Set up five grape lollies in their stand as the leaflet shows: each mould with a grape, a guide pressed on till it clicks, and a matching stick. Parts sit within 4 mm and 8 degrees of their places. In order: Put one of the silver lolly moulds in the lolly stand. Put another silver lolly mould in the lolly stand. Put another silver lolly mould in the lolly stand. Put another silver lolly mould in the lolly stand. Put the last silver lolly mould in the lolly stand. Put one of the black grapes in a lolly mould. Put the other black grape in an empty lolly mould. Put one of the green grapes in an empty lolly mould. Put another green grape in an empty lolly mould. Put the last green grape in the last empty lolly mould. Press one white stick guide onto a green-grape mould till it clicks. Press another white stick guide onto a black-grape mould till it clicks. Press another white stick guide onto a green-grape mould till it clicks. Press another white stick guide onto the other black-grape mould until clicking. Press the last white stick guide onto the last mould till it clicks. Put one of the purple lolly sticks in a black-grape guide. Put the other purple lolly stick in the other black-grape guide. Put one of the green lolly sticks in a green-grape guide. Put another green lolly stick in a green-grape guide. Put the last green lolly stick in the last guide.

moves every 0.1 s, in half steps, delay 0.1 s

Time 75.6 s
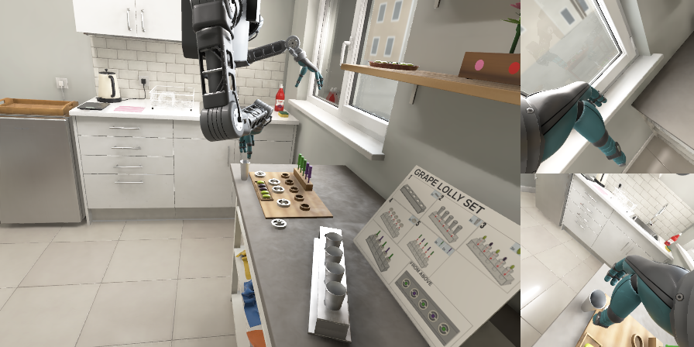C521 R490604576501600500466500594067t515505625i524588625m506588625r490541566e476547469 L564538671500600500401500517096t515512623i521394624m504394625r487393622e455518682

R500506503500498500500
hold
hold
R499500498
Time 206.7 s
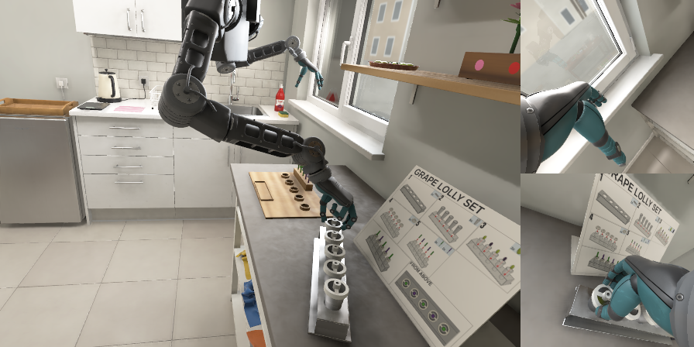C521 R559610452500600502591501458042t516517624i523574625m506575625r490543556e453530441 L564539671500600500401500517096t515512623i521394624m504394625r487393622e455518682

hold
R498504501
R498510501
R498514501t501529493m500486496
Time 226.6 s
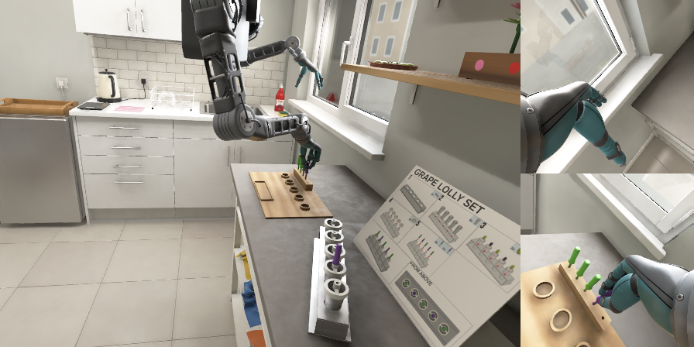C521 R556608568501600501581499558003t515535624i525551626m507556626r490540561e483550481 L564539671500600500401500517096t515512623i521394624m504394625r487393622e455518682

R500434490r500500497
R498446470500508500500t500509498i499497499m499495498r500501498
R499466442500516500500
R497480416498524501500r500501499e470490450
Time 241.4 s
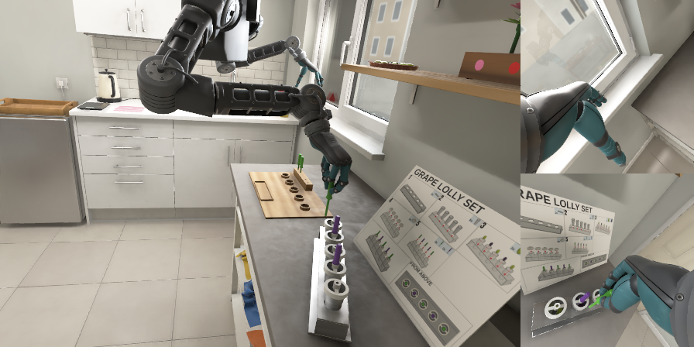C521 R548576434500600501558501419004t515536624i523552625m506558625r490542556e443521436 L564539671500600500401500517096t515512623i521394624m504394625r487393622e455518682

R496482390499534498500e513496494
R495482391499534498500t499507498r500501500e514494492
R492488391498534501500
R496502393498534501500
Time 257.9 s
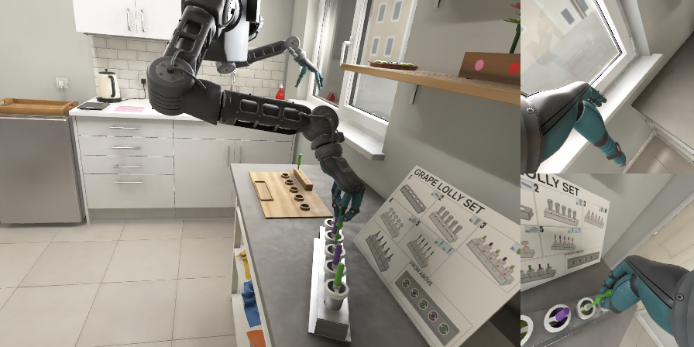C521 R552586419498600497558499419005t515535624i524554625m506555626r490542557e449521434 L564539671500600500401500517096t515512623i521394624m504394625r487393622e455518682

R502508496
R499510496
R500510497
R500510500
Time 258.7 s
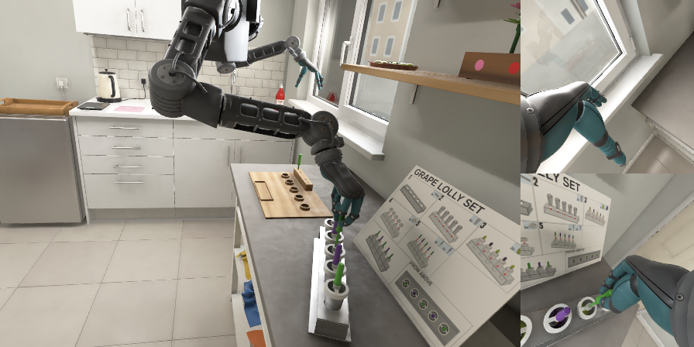C521 R553589419498600497558499419005t515535624i524554625m506555626r490542557e449523435 L564539671500600500401500517096t515512623i521394624m504394625r487393622e455518682

R497532502499500498500
R498548504
R500550503499500498500t499507498m500494497
R502538499
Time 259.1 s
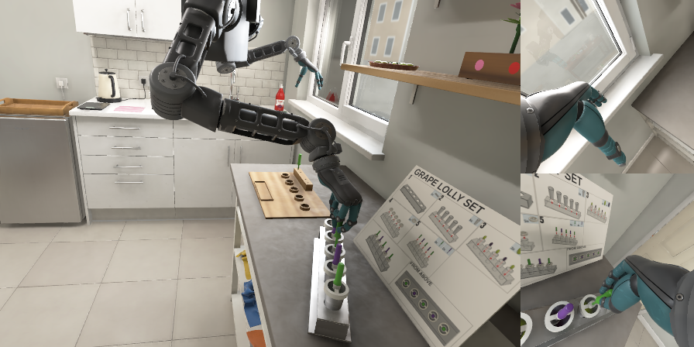C521 R552595419498600497558498419005t515535624i524554625m506555626r490542557e449525437 L564539671500600500401500517096t515512623i521394624m504394625r487393622e455518682

R500524500
R500512500
R500504500
Rr500501499
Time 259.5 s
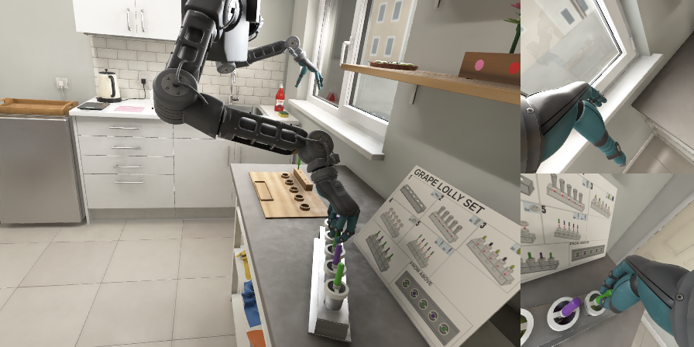C521 R552601419499600496558498419005t515535624i524554625m506555626r490542557e450528440 L564539671500600500401500517096t515512623i521394624m504394625r487393622e455518682

hold
Rt499508498
hold
hold
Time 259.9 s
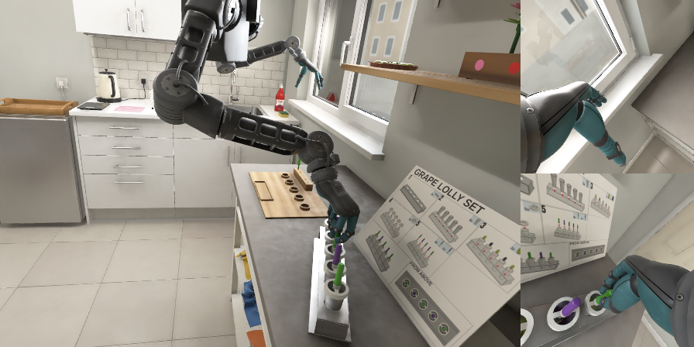C521 R552601419499600496558498419005t515535624i524554625m506555626r490543556e450528440 L564539671500600500401500517096t515512623i521394624m504394625r487393622e455518682

Rt499506498m500495498
R500498500t500502499i500499500m500498499
Rt500499500i500501500m500501500
Rt500497500i500504500m500503500
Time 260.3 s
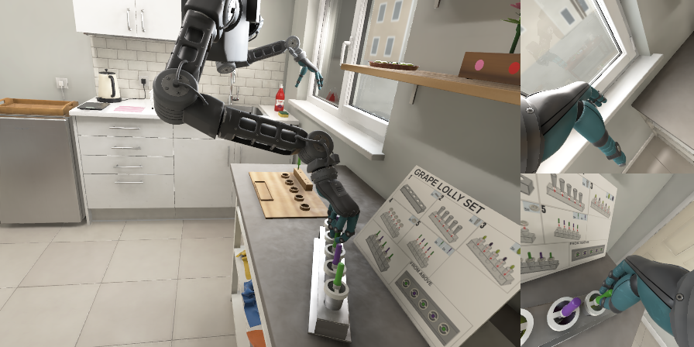C521 R552601419499600496558498419006t515534624i524554625m506555626r490543556e450528439 L564539671500600500401500517096t515512623i521394624m504394625r487393622e455518682

R500498500t500495500i500506500m500505500
R500494500t500485500i500517500m500515499r500498504
R498478501t500490500m500515499r500497506
R499462506500498500500i500509500m500510500r500498507
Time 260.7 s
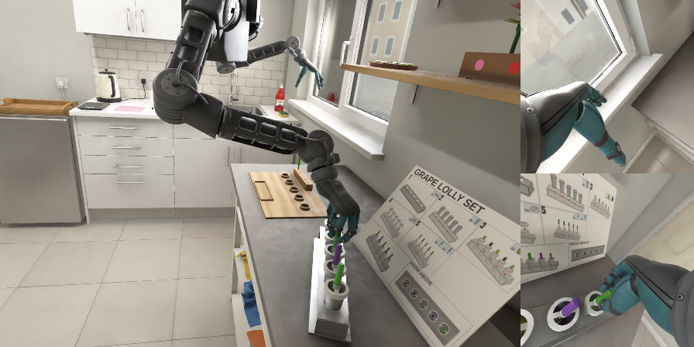C521 R552600419499600497558498419027t515524624i524566625m506566625r490542559e450527439 L564539671500600500401500517096t515512623i521394624m504394625r487393622e455518682

R500450524500492500500m500503500r500499505e492474481
R501448546500486500500r500500503e489472481
R500464576501478502500r500500502e490484490
R500486600501472502500e493498500
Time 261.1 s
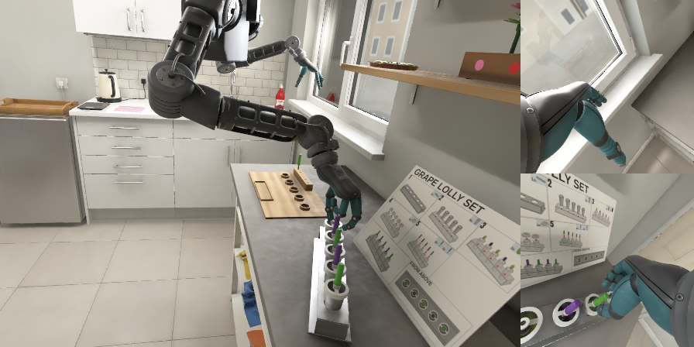C521 R552590424500600496563497422035t515521624i524571625m506572625r490540565e448523436 L564539671500600500401500517096t515512623i521394624m504394625r487393622e455518682

R500498615501466502500
R500502618501464502500
R500504618501466502500
R501504616503466500500
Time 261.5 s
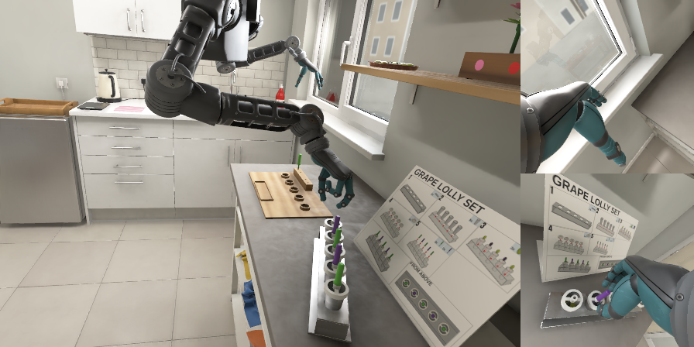C521 R552589447499600497579499438035t515521624i524571625m506572625r490540566e447524437 L564539671500600500401500517096t515512623i521394624m504394625r487393622e455518682

R501506616503466500500
R500506615503464500500e516522516
R500506618501464502500e520524518
R500504615500466500500e522528524
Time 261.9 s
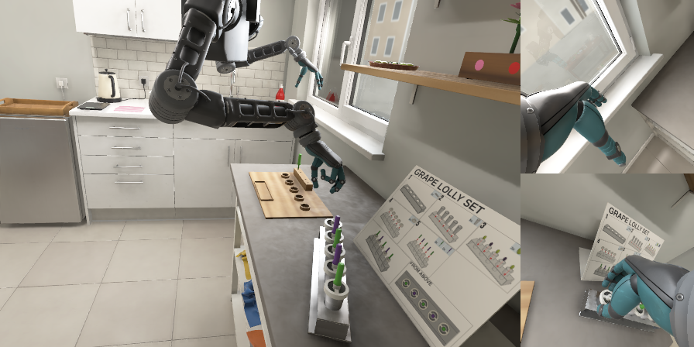C521 R552590471499600497592500460035t515521624i524571625m506572625r490540566e449529441 L564539671500600500401500517096t515512623i521394624m504394625r487393622e455518682

R501504616502466499500
R500506618503466500500
R500506615501466502500
R500506615501466502500
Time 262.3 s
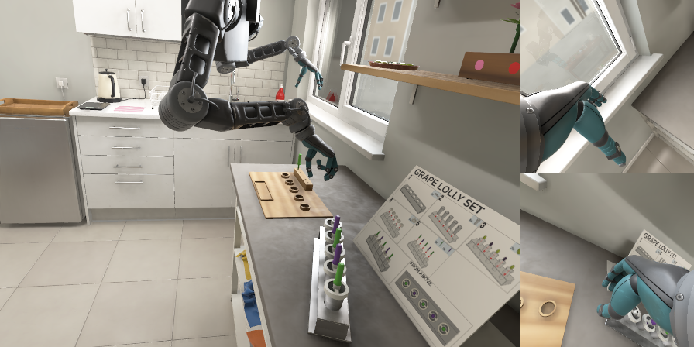C521 R552591499500600498599500487035t515521624i524571625m506572625r490540566e455538449 L564539671500600500401500517096t515512623i521394624m504394625r487393622e455518682

R500506615503464500500
R500506618503464500500
R501504616501466502500e544526542
R501504616500466500500
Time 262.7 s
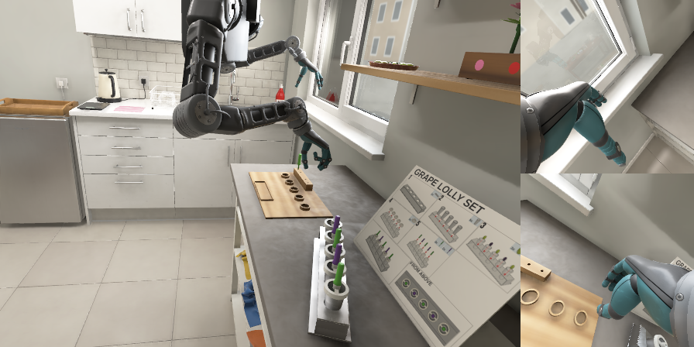C521 R552592521500600498599500510035t515521624i524571625m506572625r490540566e461543456 L564539671500600500401500517096t515512623i521394624m504394625r487393622e455518682

R500504615502466499500
R498506616503466500500
R501506616501466502500
R501504616501464502500
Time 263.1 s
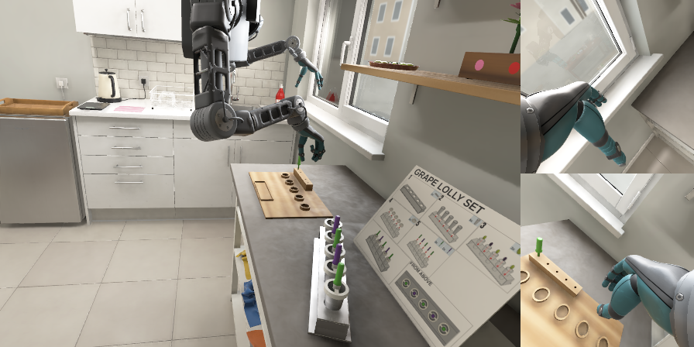C521 R552593545500600499594500534035t515521624i524571625m506572625r490540566e471548467 L564539671500600500401500517096t515512623i521394624m504394625r487393622e455518682

R498504616503464500500
R498504616503466500500e556504559
R501506616502466499500
R502504614500466500500
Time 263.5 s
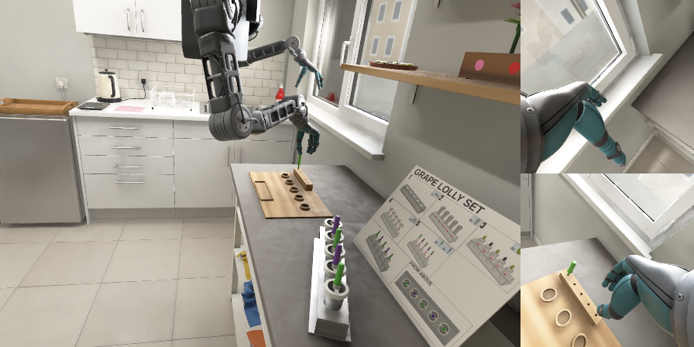C521 R552594573500600499580501560035t515521624i524571625m506572625r490540566e485550484 L564539671500600500401500517096t515512623i521394624m504394625r487393622e455518682

R498508604501468502500
R499510589503474500500
R500518559502482499500
R500524532
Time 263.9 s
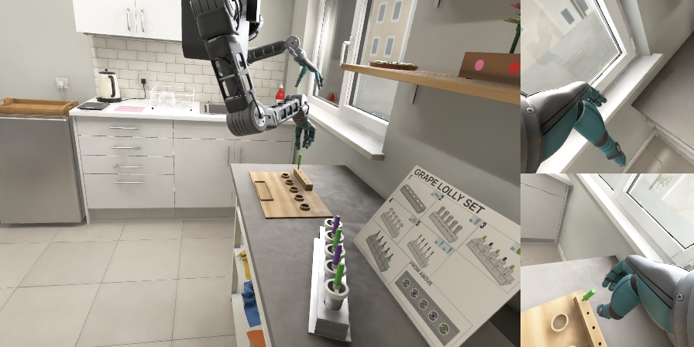C521 R552596592500600499567500574035t515521624i524571625m506572625r490540566e492549494 L564539671500600500401500517096t515512623i521394624m504394625r487393622e455518682

R500518510
R498508501501498502500
hold
hold
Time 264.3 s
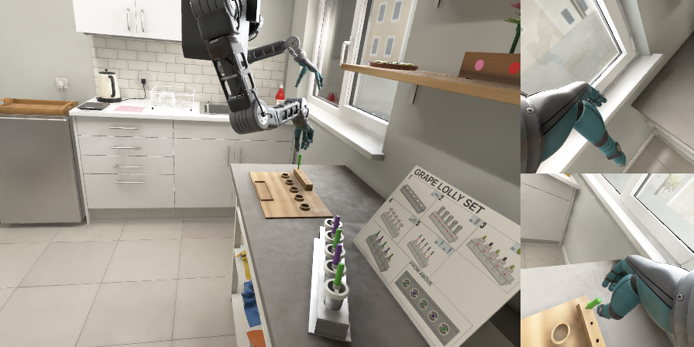C521 R552599596500600500564500577035t515521624i524571625m506572625r490540566e493548498 L564539671500600500401500517096t515512623i521394624m504394625r487393622e455518682

hold
R500508500t500505500i500495500m500495500
R500518500
R500530500t500505500i500495500m500495500
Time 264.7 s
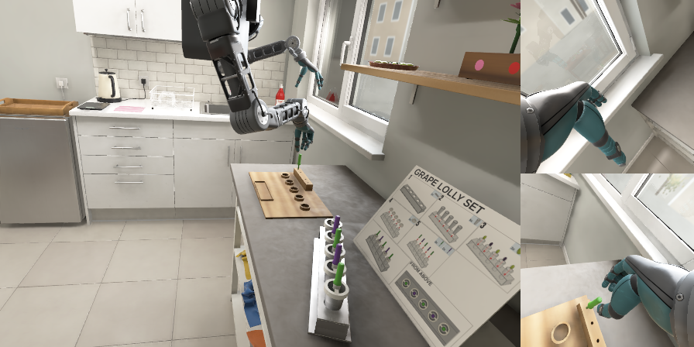C521 R552600596500600500564500577030t515524624i524569625m506569625r490540566e493548498 L564539671500600500401500517096t515512623i521394624m504394625r487393622e455518682

R500538500502500499500t500504500i500495500m500495500
R500542500t500504500i500495500m500495500
R499538498t500504500i500495500m500495500
R500528500t500504500i500495500m500495500
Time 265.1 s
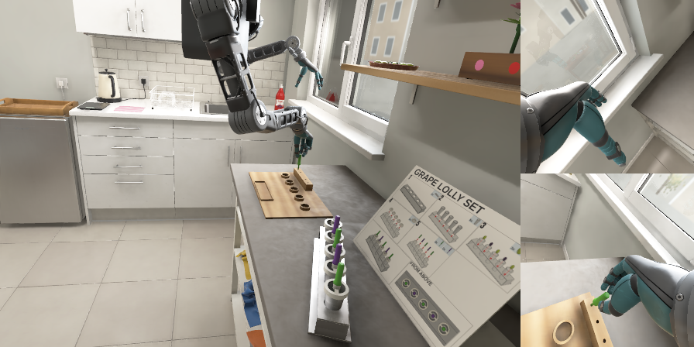C521 R552608596500600501564500577019t515529624i524562626m506563625r490540566e492549498 L564539671500600500401500517096t515512623i521394624m504394625r487393622e455518682

R502518499t500504500i500495500m500495500
Rt500504500i500494500m500495500
R500502500t500504500i500494500m500495500
Rt500504500i500494500m500495500
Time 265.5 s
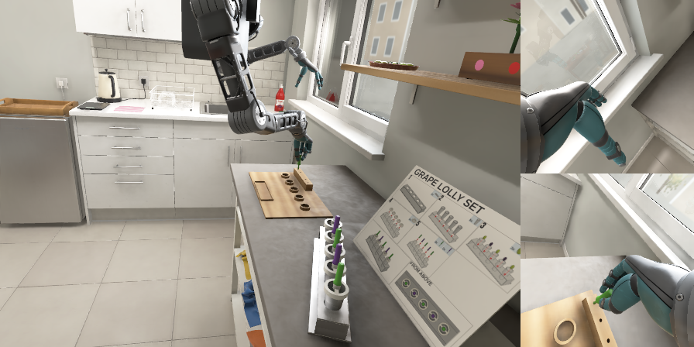C521 R552611596500600501564499577008t515534624i524556626m506557625r490540566e492549499 L564539671500600500401500517096t515512623i521394624m504394625r487393622e455518682

Rt500501500i499498500m500499500
Rt501506498i499497498m500499498
Rt501511497i498496498m500497498r500500497
R500498500t501511497
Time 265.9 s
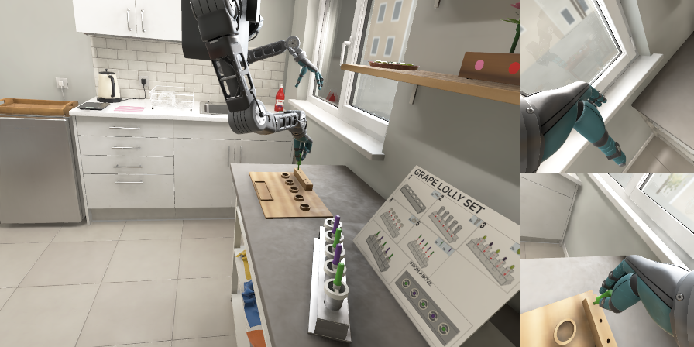C521 R552611596500600501564499577005t515535624i524554626m507556625r490540565e492549499 L564539671500600500401500517096t515512623i521394624m504394625r487393622e455518682

R500484500i499494498m499495498r500500497
R502464499r500500497
R500444497500502500500
R500434490500504500500r500500497
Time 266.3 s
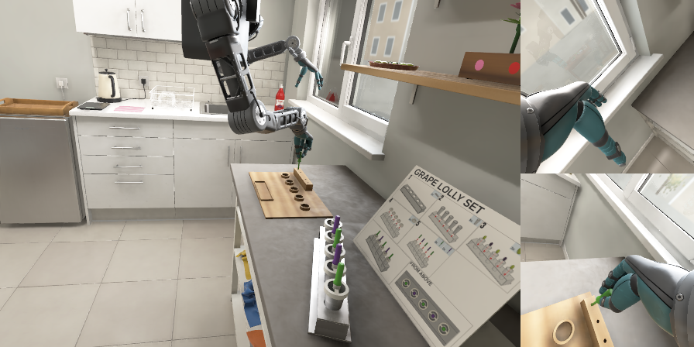C521 R552604596500600501564499577004t515536624i524554626m506555625r490540561e492549498 L564539671500600500401500517096t515512623i521394624m504394625r487393622e455518682

R500446468500508500500e500500468
R501466443500514500500r500501497
R505480416500522500500
R504486402498526501500
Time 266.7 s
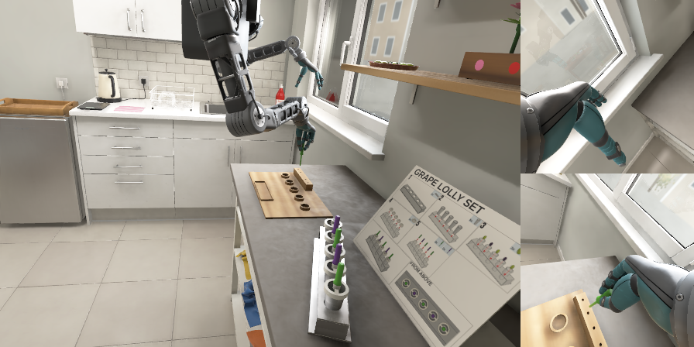C521 R552596585501600501572499570004t515536624i524554626m506555625r490541558e489549489 L564539671500600500401500517096t515512623i521394624m504394625r487393622e455518682

R505488392498528501500r500501498
R506486391500528500500
R505486392499528498500
R505486392499528498500
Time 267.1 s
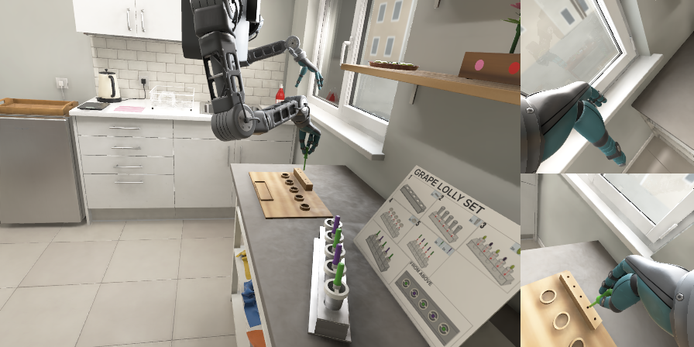C521 R553593565500600501583499556004t515536624i524554626m506555625r490542556e482549478 L564539671500600500401500517096t515512623i521394624m504394625r487393622e455518682

R505488392500528500500e462484436
R506488391498528501500e464480438
R506486391498528501500e463478443
R505486392500530500500e462476446
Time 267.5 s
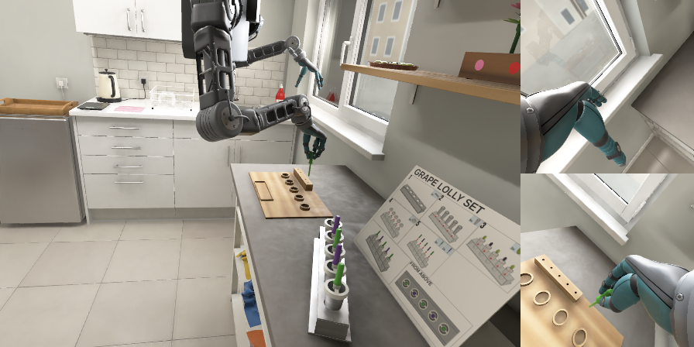C521 R555590539500600500594499535004t515536624i524554626m506555625r490542556e471545462 L564539671500600500401500517096t515512623i521394624m504394625r487393622e455518682

R505486392500530500500
R505486392500528500500
R505488392500528500500
R506488391497528500500
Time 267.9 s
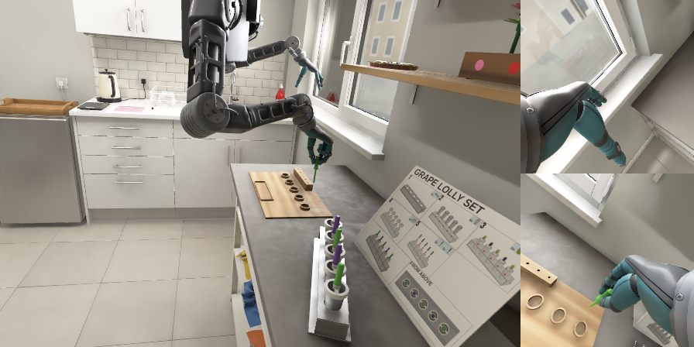C521 R556587516501600501599499515004t515536624i524554626m506555625r490542556e463539450 L564539671500600500401500517096t515512623i521394624m504394625r487393622e455518682

R505486392498528501500
R505486392500528500500
R506486391500528500500
R505486392500528500500e480458461
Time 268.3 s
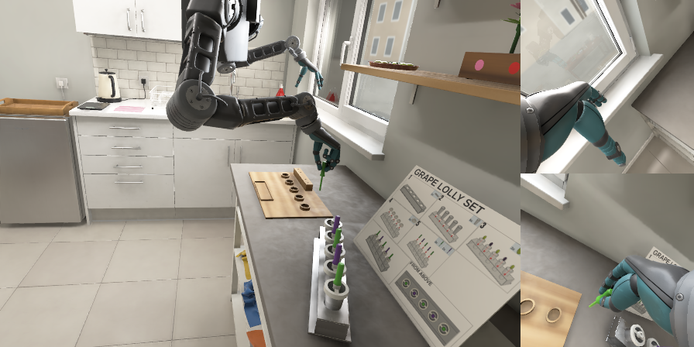C521 R557585495501600500600499497004t515536624i524554626m506555625r490542556e458533444 L564539671500600500401500517096t515512623i521394624m504394625r487393622e455518682

R505486392499530498500e481456462
R506486391497530500500
R506486391498528501500
R506488393500528500500
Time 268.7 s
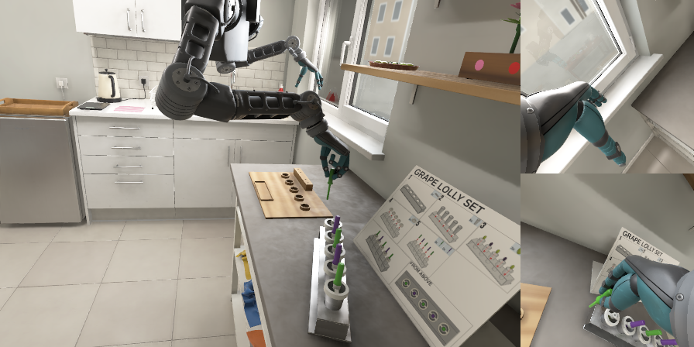C521 R558582472501600500597499476004t515536624i524554626m506555625r490542556e454524436 L564539671500600500401500517096t515512623i521394624m504394625r487393622e455518682

R504490404500524500500
R502498423500520500500
R504510451499514498500
R502522474498508501500
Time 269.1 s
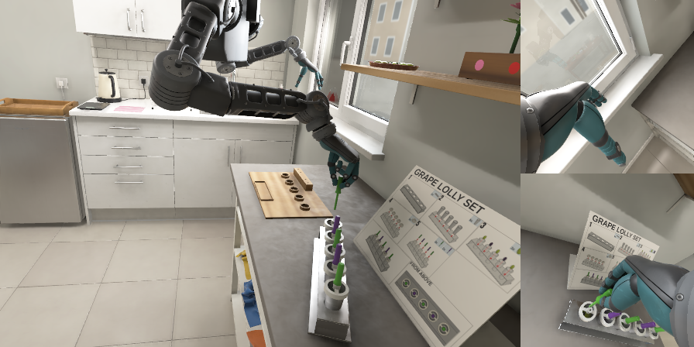C521 R559581454501600500592499460004t515536624i524554626m506555625r490542556e451518432 L564539671500600500401500517096t515512623i521394624m504394625r487393622e455518682

R500516493
hold
R500500500
hold
hold
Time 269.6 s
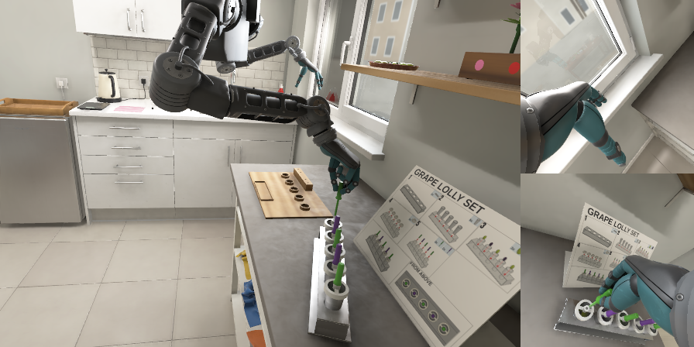C521 R559583452500600499591500458004t515536624i524554626m506555625r490542556e451519432 L564539671500600500401500517096t515512623i521394624m504394625r487393622e455518682

hold
R498504501502500499500
R495510503
R495510503500500497500
R498508504500500497500
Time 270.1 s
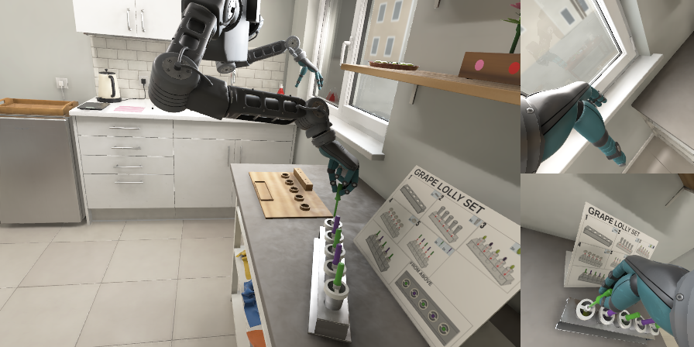C521 R558584452501600500591500458004t515536624i524554626m506555625r490542556e451519432 L564539671500600500401500517096t515512623i521394624m504394625r487393622e455518682

R500508500502500499500
R500508497
R500506497
R500502500
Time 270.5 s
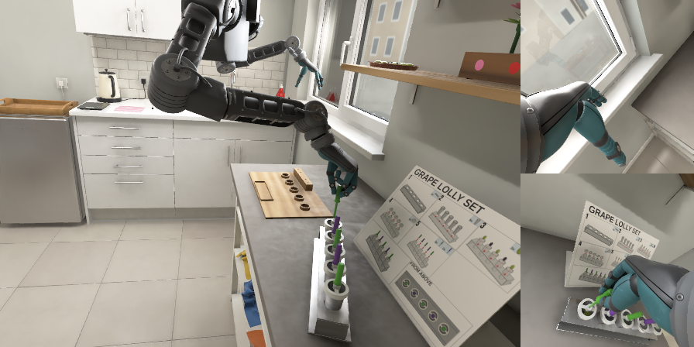C521 R558586452502600501591499458004t515536624i524554626m506555625r490542556e450520433 L564539671500600500401500517096t515512623i521394624m504394625r487393622e455518682

hold
hold
R500502500
R500504497
R500508497
